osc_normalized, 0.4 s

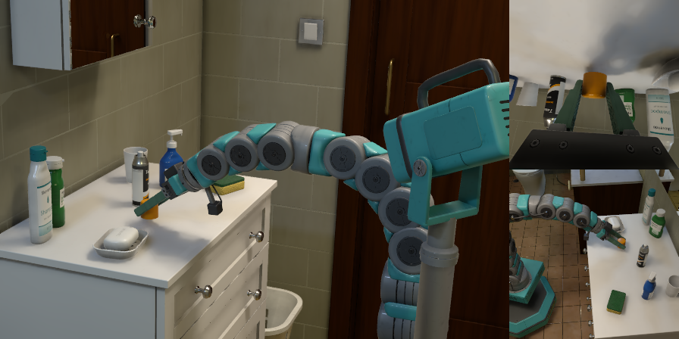R 662 86 775, 77 12 -62, -15 99 0, 38. Camera -573 1308 1402, 58 -76 -30, -78 -62 4

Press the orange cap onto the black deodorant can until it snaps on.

[0.133, -0.105, 0.523, 0.004, 0.000, -0.086, 1.00]
